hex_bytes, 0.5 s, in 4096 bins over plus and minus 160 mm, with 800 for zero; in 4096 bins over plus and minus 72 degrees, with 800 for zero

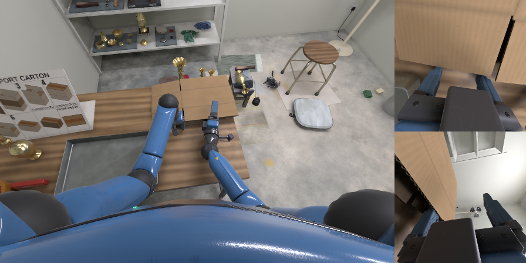R 82 719 498, 13 10 99, 1 -100 10, 94. L -114 791 444, -1 100 7, 100 0 8, 72. Base. Head 0 62. Camera 806, 0 88 47, 100 0 0

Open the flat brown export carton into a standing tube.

8447DF8207B77F88098A58048038028008008003BE800800800800800
